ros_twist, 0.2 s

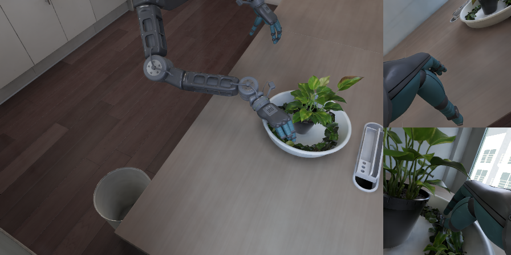R 727 -467 796, 64 -14 -76, 57 -57 59, 2, tips 15 34 124, 16 60 126, 6 44 74, -10 40 66. L 459 -17 854, 0 -2 -100, -99 10 0, 96, tips 15 12 123, 21 -106 124, 4 -106 125, -13 -107 122. Base. Camera 743 -1125 1558, -34 55 -77, 87 49 -4

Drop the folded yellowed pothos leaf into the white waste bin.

right_twist: {linear: {x: 0.008, y: -0.004, z: -0.019}, angular: {x: 0.08, y: 0.35, z: -0.02}}
right_gripper: {position: 0.002}
right_thumb: {thumb_x: 0.000, thumb_y: 0.000, thumb_z: 0.000}
right_index: {index_x: 0.000, index_y: 0.000, index_z: 0.000}
right_middle: {middle_x: 0.000, middle_y: 0.000, middle_z: 0.000}
right_ring: {ring_x: 0.000, ring_y: 0.000, ring_z: 0.000}
left_twist: {linear: {x: 0.000, y: 0.000, z: 0.000}, angular: {x: 0.00, y: 0.00, z: 0.00}}
left_gripper: {position: 0.096}
left_thumb: {thumb_x: 0.000, thumb_y: 0.000, thumb_z: 0.000}
left_index: {index_x: 0.000, index_y: 0.000, index_z: 0.000}
left_middle: {middle_x: 0.000, middle_y: 0.000, middle_z: 0.000}
left_ring: {ring_x: 0.000, ring_y: 0.000, ring_z: 0.000}
cmd_vel: {linear: {x: 0.000, y: 0.000}, angular: {z: 0.00}}
